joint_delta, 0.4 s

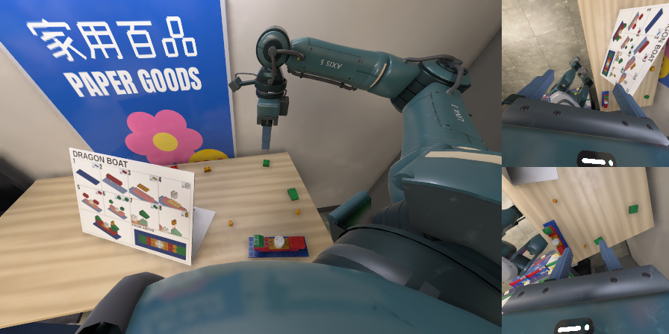R joints 104 65 -89 113 -79 100 -1, 399 -290 310, -1 0 -100, 77 -64 -1, 50. L joints 152 50 -113 97 131 -112 87, 355 268 522, 0 1 -100, 65 -76 -1, 110. Torso joints 449. Base. Head -33 45. Camera 98 -44 580, 60 -39 -70, -54 -84 0

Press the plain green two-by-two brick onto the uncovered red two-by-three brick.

R484438467222441488324500 B500500500 E500500
